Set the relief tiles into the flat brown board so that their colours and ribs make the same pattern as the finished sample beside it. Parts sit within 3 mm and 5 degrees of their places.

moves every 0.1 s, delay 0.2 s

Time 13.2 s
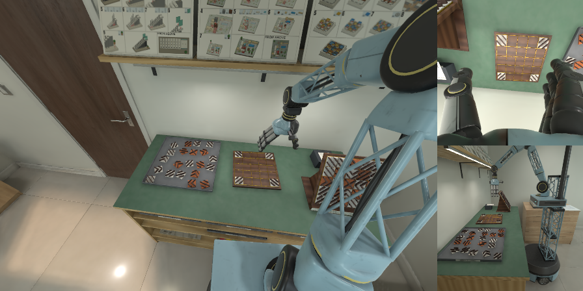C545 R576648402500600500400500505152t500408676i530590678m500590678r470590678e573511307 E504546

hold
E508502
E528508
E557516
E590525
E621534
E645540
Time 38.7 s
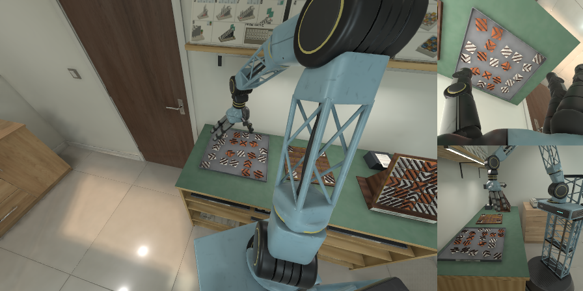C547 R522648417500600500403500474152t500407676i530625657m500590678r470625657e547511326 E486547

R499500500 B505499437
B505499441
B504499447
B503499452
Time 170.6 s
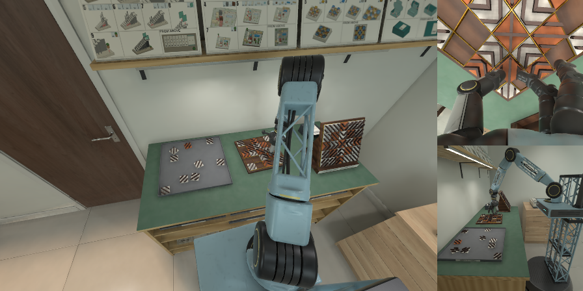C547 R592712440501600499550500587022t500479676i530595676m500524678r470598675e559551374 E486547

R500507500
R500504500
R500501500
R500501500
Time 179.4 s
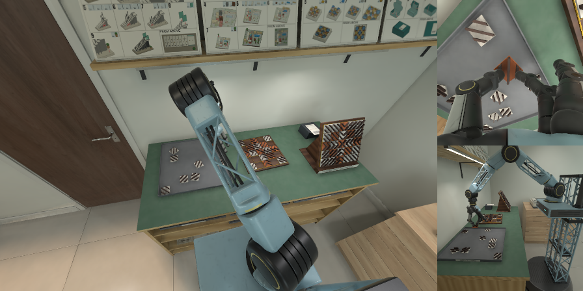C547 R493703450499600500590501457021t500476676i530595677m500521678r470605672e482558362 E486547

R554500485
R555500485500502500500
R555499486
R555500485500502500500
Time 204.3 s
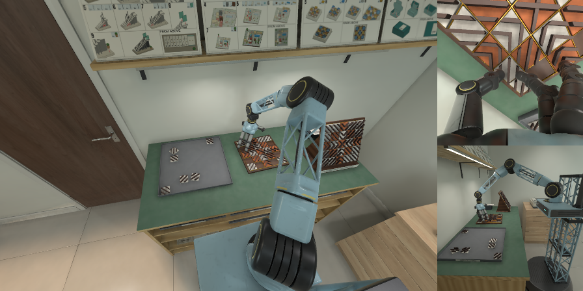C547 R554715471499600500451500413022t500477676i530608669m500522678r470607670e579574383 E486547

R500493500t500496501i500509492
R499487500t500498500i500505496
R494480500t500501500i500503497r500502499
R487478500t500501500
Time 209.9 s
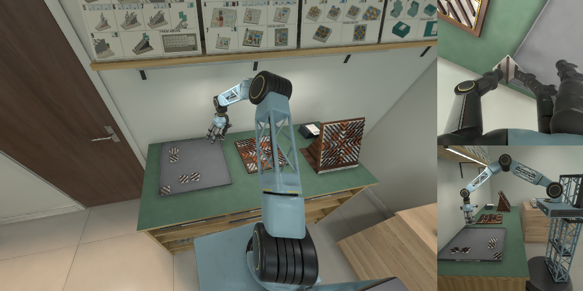C547 R505704474499600500420500440021t500474676i530598675m500519679r470598675e544570387 E486547

R556500496499520500500
R557500497499521500500e527495493
R557500497500521500500
R556500496500520499500
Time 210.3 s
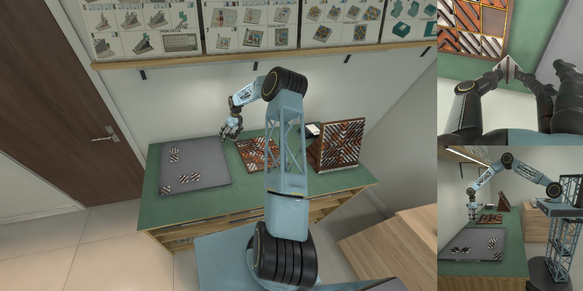C547 R528703473500600500406499465021t500474676i530594676m500519679r470595676e554565384 E486547

R556500496500520499500
R557499497500520500500
R558500497500520500500
R557500496500520500500
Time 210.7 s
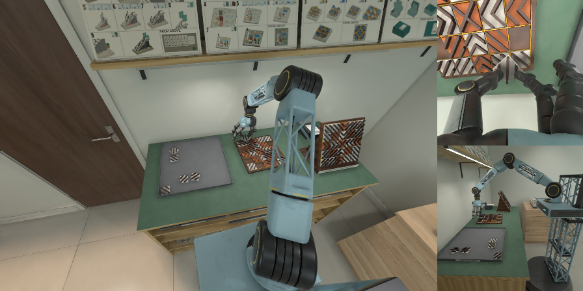C547 R551703472500600500400500493021t500474676i530594676m500519679r470595676e564563382 E486547

R556501496500520500500
R556501497500521500500
R553502497500520499500
R548503497500517499500
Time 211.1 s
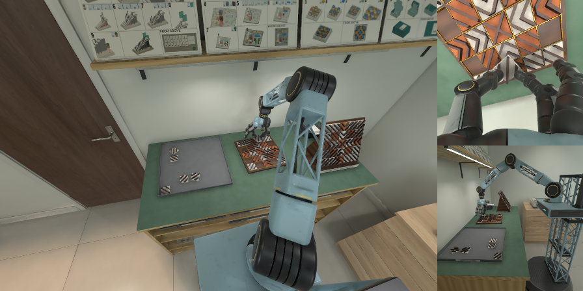C547 R574704471499600500402499522021t500474676i530594676m500519679r470595676e573563379 E486547

R539503498500514500500
R531505498500511500500
R521507498500507500500
R512508499500504499500
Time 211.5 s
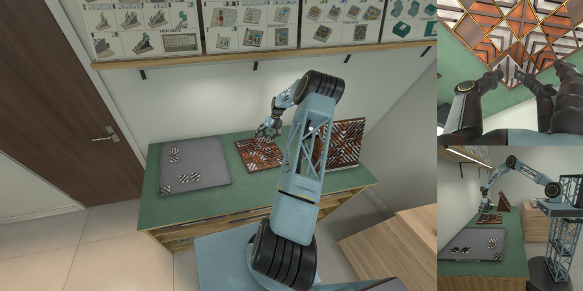C547 R593705470499600500410500544021t500474676i530594676m500519679r470595676e580565378 E486547

R507507499500502499500
R502505500
R501504500
R500503500
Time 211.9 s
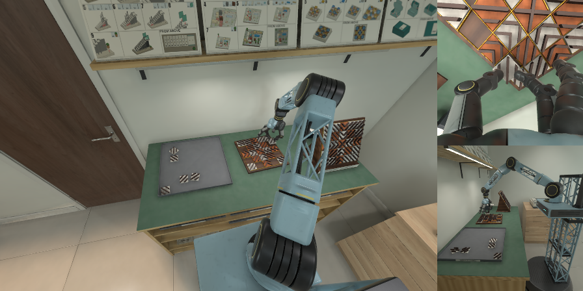C547 R598708470500600500413500549021t500474676i530594676m500519679r470595676e583568379 E486547

hold
hold
hold
R498504501501501500500
R497509501502501500500
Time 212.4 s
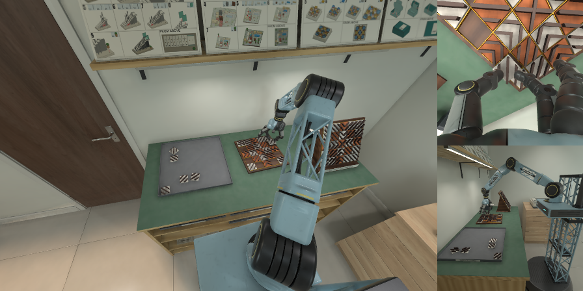C547 R598709470500600500413500549021t500474676i530594676m500519679r470595676e583568379 E486547

R498512501
R499511501
R500509501
R500507500
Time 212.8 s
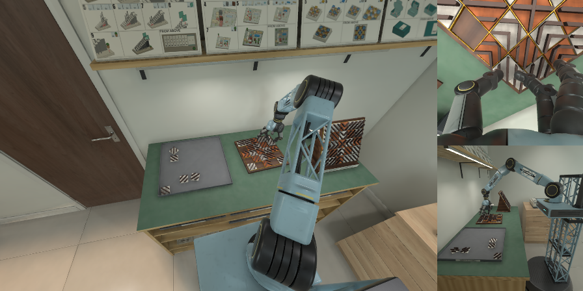C547 R597713470500600501413500550021t500474676i530594676m500519679r470595676e583570380 E486547

hold
R500502499
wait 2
Rt500509497i500503499m500487495r500503498
R500501500t500504498i500515493m500495497r500514492
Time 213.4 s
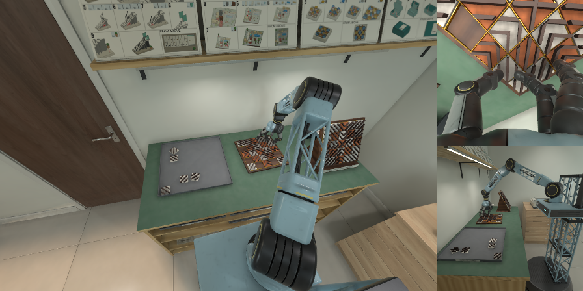C547 R597715471500600502413499550021t500474676i530594676m500519679r470595676e583571381 E486547

Rt500500499i500524486m500504499r500524485
Rt500498500i500521487m500507500r500521487
Ri500516489m500508500r500514490
R499499500t500497500i500510492m500505500r500509493
R500493499t500497501r500506495
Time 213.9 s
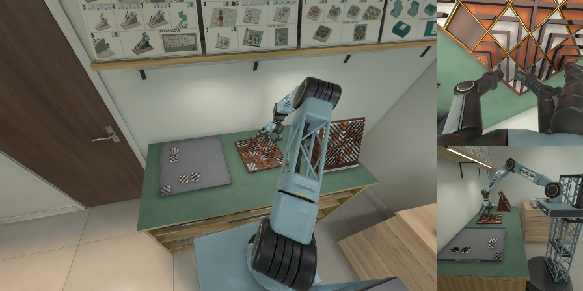C547 R597715470500600502413500550024t500474675i530615665m500521678r470615664e583571381 E486547

R499487499
R495480497t500499500
R488477494500501500500t500501500m500499500
R478478489500502500500
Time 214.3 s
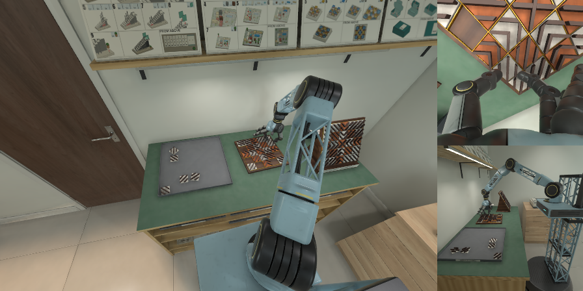C547 R597712470500600502413500550031t500471676i530624657m500526678r470624658e583570380 E486547

R468482483500503500500
R458490478500503500500
R452496475499503500500
R449500473499504500500
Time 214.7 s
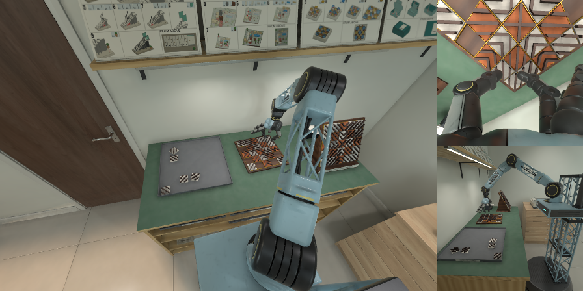C547 R589704466500600502415499552030t500472676i530625657m500525678r470624657e578560376 E486547

R449500472499504500500
R448500472499504500500
R448499473499503500500
R448500473499503501500
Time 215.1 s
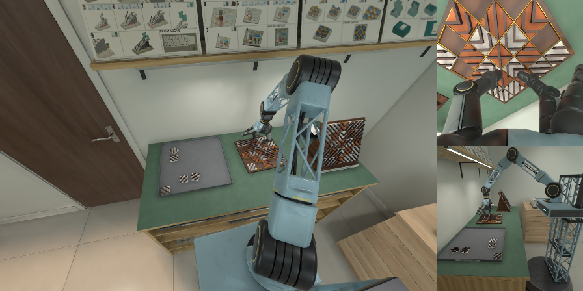C547 R569703455501600502417500556030t500472676i530625657m500525678r470624657e566550373 E486547

R449500473499504501500
R449500473500504500500
R448499473500504500500
R447500472499503500500
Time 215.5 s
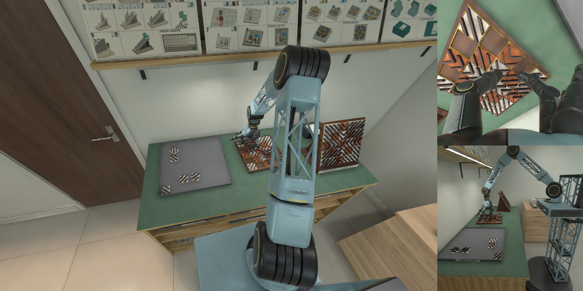C547 R548703444500600501421500561030t500472676i530625657m500525678r470624657e554544370 E486547

R449500473499503501500
R450500473499504501500
R449499473499504500500
R448499473499504500500
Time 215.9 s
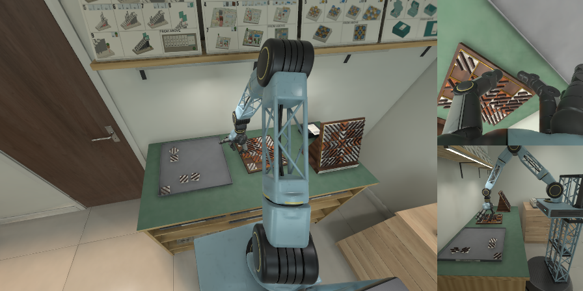C547 R527703433500600501424500565030t500472676i530625657m500525678r470624657e540539366 E486547

R448500473500503500500
R449500473500503500500
R449499473500503501500
R448501473499504501500
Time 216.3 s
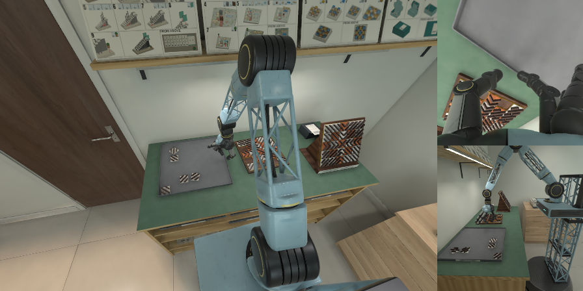C547 R506703421500600501428500569030t500472676i530625657m500525678r470624657e526535361 E486547

R449503473499504500500
R449507473499504500500
R449510473500503500500
R454511476500503501500
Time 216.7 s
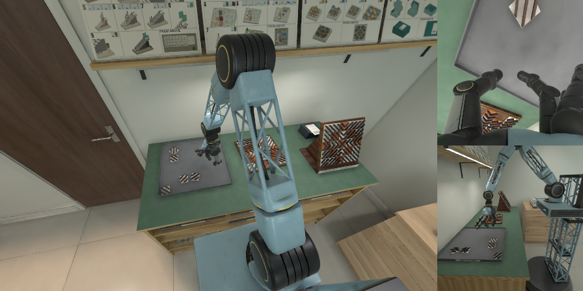C547 R485703410500600500431500573030t500472676i530625657m500525678r470624657e512534356 E486547

R460508479500503501500
R468507484
R476508487500501500500
R485509492500501500500
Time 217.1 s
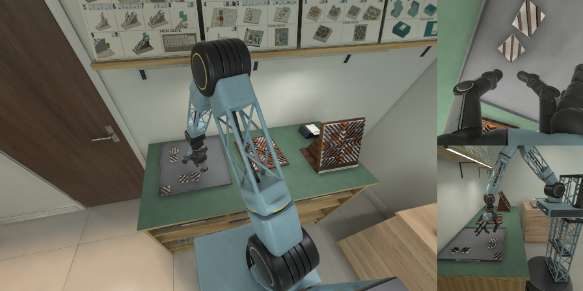C547 R467707400500600500435500576030t500472676i530625657m500525678r470624657e499536352 E486547

R492508495
R497504498
R499502499
hold
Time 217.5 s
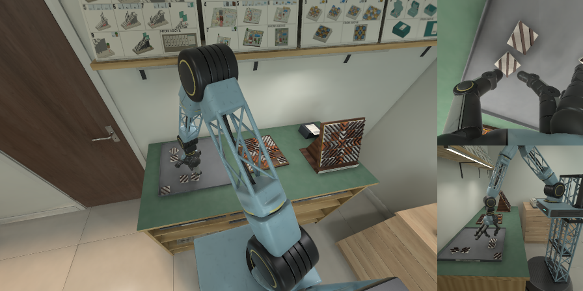C547 R459711396500600500436500577030t500472676i530625657m500525678r470624657e492539351 E486547

hold
hold
R500506500
R500512499
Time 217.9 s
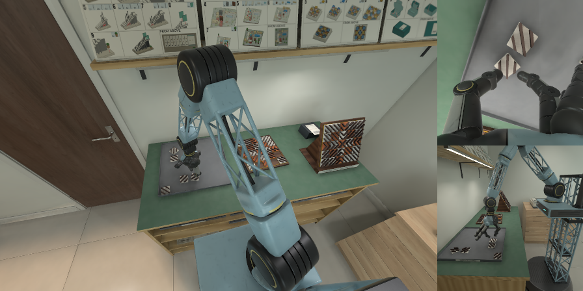C547 R459711396500600500436500577030t500472676i530625657m500525678r470624657e492539351 E486547

R500515499
R500512500
R501508500
R501505500
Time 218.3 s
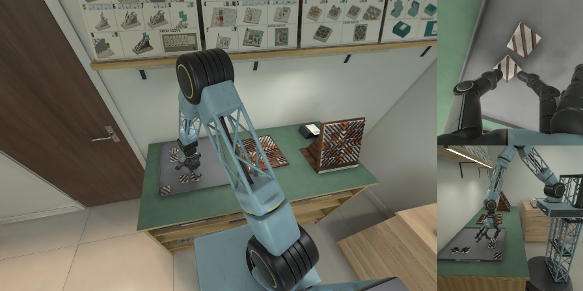C547 R459716395500600500436500577030t500472676i530625657m500525678r470624657e491542353 E486547

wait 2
Rt500502500m500499500
Rt500505500m500496500
hold
Rt500505500m500496500
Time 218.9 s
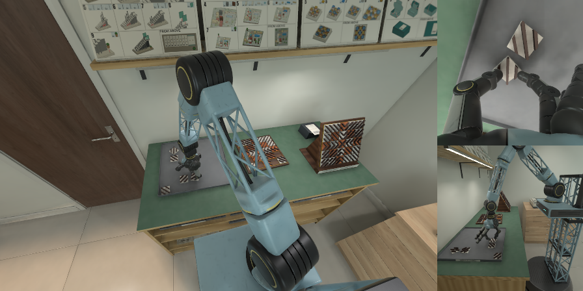C547 R459717395500600500436500577029t500473676i530625657m500525678r470624657e490543355 E486547

Rt500499500m500496500
Rt500499500m500496500
Rt500502499m500498499
Rt500506499i500496503m500494498r500497503
Rt500509497i500493506m500490496r500493506
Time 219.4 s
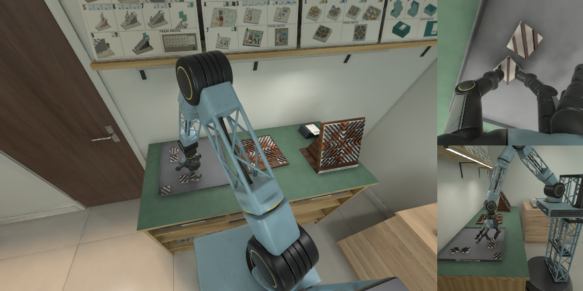C547 R459717396500600500436500577022t500475676i530625657m500520678r470624657e490543355 E486547

Rt500509497i500493506m500489496
R500500500i500492506r500492506
R500493500i500492506r500492506
R501486500499501500500i500492506r500492506
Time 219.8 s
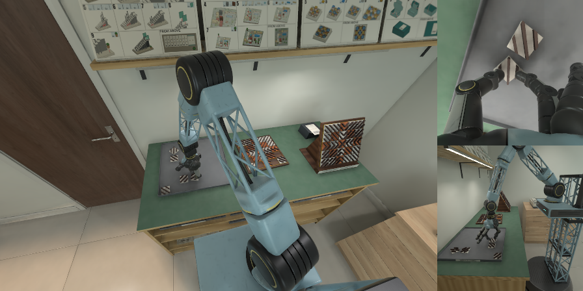C547 R459717395500600500436500577021t500476676i530618662m500521678r470618663e490543355 E486547

R505479503499502500500i500492505r500492505
R510477507500504500500i500492505r500492505
R519478513500508500500i500492505r500492505
R529480519500511500500i500492505r500492504
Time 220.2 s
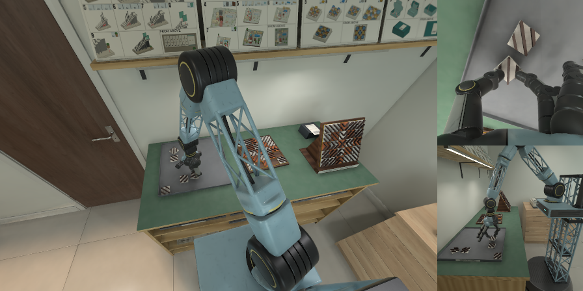C547 R460711396500600500438500578021t500476676i530608670m500521678r470608670e492540353 E486547

R538484526500515500500
R544488530500517500500
R546494531500518500500r500495502
R546498532500519500500
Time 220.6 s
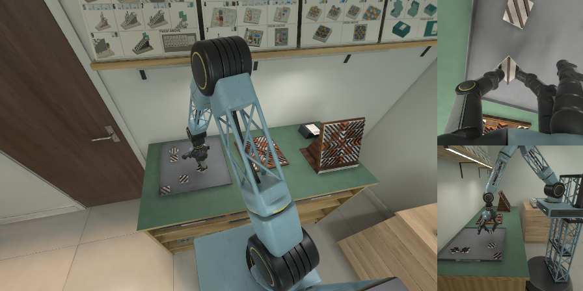C547 R472704405500600500452500588021t500476676i530600675m500521678r470599674e500535352 E486547

R546500532500519500500
R546500532500519500500
R547500532500518500500
R547500531500518500500
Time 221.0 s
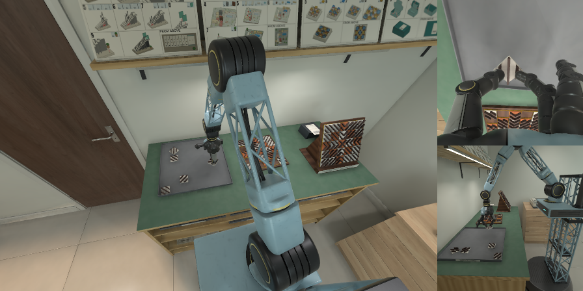C547 R491703418500600500477500597021t500476676i530599675m500521678r470595676e509536357 E486547

R546500531500518500500
R546500531501518499500
R545500532501518500500
R546500532501519500500
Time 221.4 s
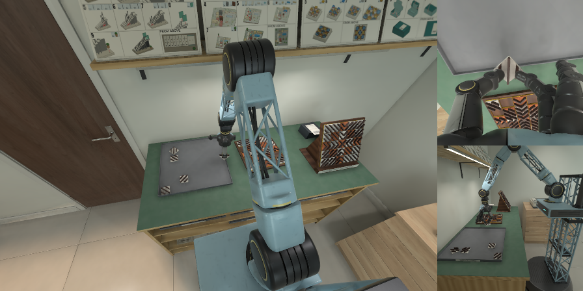C547 R510703431499600499503501600021t500476676i530599675m500521678r470595676e517539363 E486547

R546501532500519500500
R545502531500518499500
R541504528500516500500
R536503525501514500500
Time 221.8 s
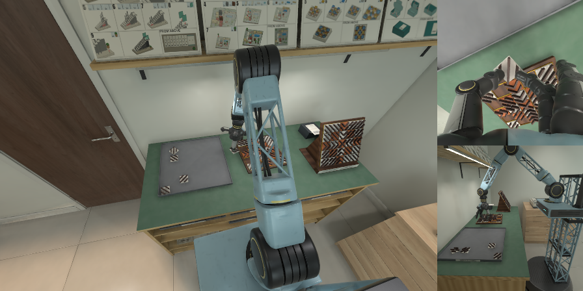C547 R528703444500600499529501596021t500476676i530599675m500521678r470595676e524544369 E486547

R529504519501512500500
R521505514501509499500
R513507509500505499500
R508507506500503500500
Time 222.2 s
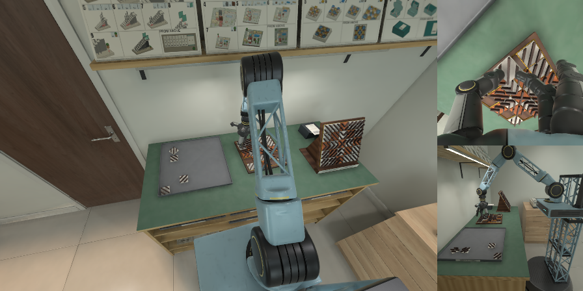C547 R542705454499600499547501588021t500476676i530599675m500521678r470595676e530550375 E486547

R503507502
R501505501501500500500
R499503500
R500502500
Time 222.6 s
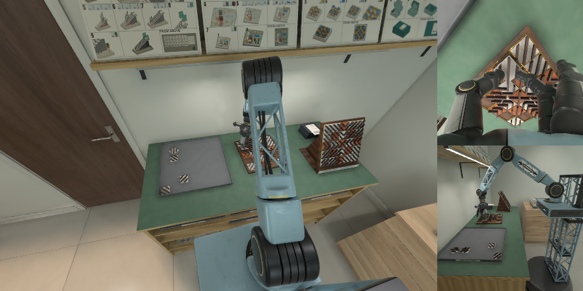C547 R545708456500600499550501586021t500476676i530599675m500521678r470595676e531554378 E486547

hold
hold
hold
R499504499
R499509500499500499500
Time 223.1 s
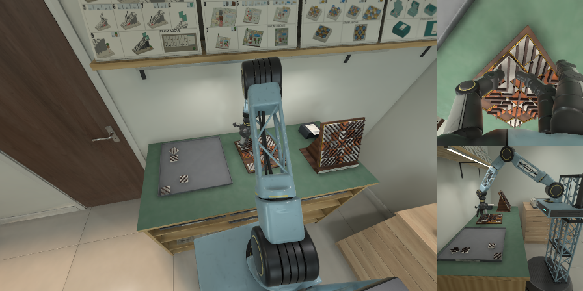C547 R545709456500600500550500587021t500476676i530599675m500521678r470595676e531554378 E486547

R499512500
R499511500
R500509499
R500507500
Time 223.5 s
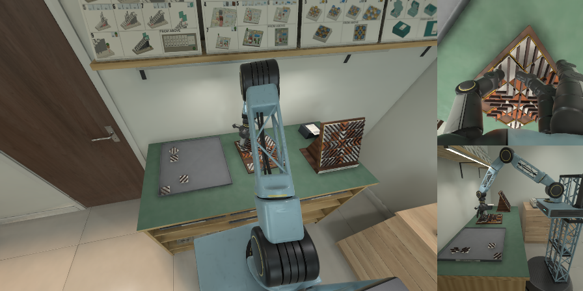C547 R545713456501600499550500587021t500476676i530599675m500521678r470595676e531556379 E486547

R500505500
hold
hold
hold
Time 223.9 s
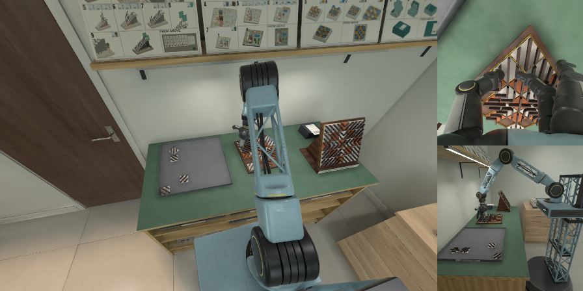C547 R545715456501600499550500587021t500476676i530599675m500521678r470595676e531558380 E486547

R500500500t500506498i500507496m500493497r500507497
Rt500500499i500514491m500499499r500520489
Rt500496500i500522484m500504500r500522486
Ri500519486m500505500r500522484
R500498499t500496501i500513490
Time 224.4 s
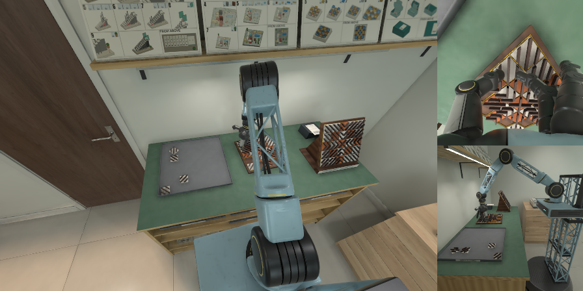C547 R545715456501600499550500587022t500476676i530608670m500521678r470608670e530558380 E486547

R500493499t500497500
R499487500
R495481499t500499500
R488478498
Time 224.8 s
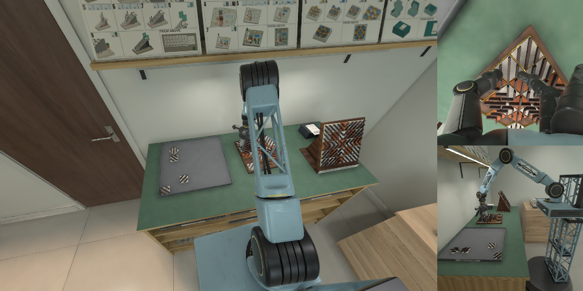C547 R545713456501600499550500587030t500472676i530625657m500526678r470624657e530557380 E486547

R476480496t500501500
R466485495
R455493493
R449498491500501500500
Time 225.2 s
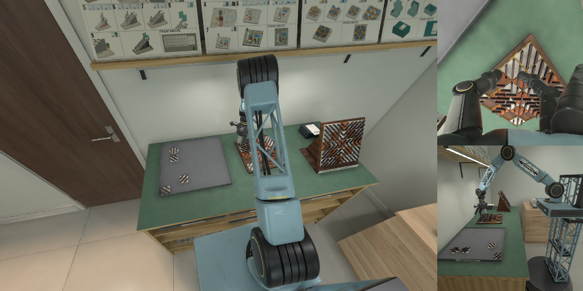C547 R538705455501600500550500587031t500472676i530625657m500526678r470625657e527552376 E486547

R445500490
R445499491500501500500
R445500491500501500500
R446500491500501500500
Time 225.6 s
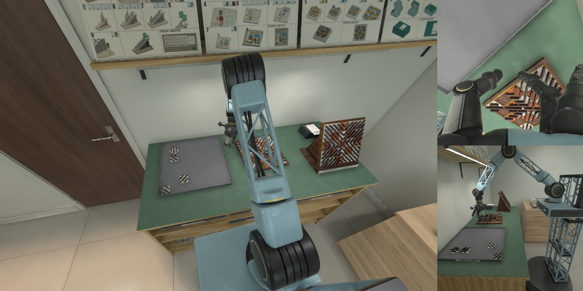C547 R517704451501600500551500586030t500472676i530625657m500526678r470625657e516550372 E486547

R445500490500501500500
R445499491500501500500
R445500491500501501500
R445500491500501501500
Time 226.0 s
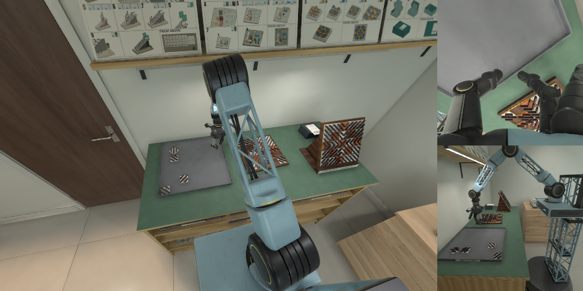C547 R495704447501600500552500585030t500472676i530625657m500526678r470625657e503550368 E486547

R446500490
R445499490500501500500
R445500491
R445500491500501500500
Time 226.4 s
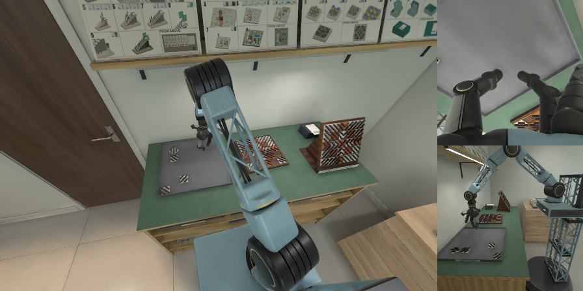C547 R473704443500600500553500585030t500472676i530625657m500526678r470625657e492552363 E486547

R446500491500501501500
R445500491500501501500
R446504491500501501500
R446509491500501500500e469519490
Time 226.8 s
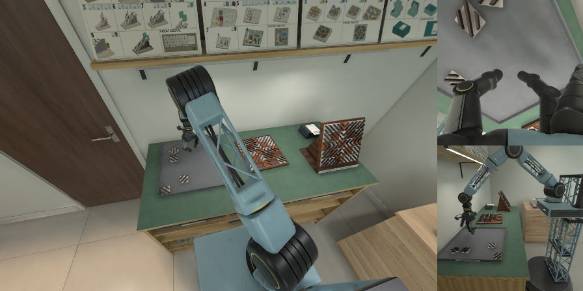C547 R451704439500600500555500584030t500472676i530625657m500526678r470625657e480555359 E486547

R451510492
R457508492500501500500
R467507495
R475508496
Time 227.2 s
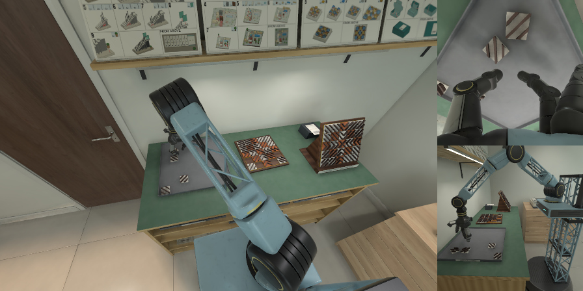C547 R430707435501600499556500583030t500472676i530625657m500526678r470625657e469562355 E486547

R484509497
R490507498
R497504499
R499502500
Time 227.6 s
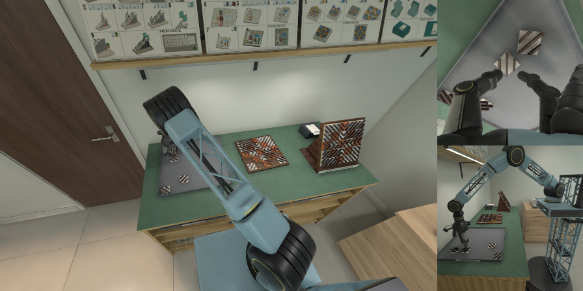C547 R420710434501600499556500583030t500472676i530625657m500526678r470625657e463568354 E486547

hold
hold
hold
R500506500501500501500
R499513499
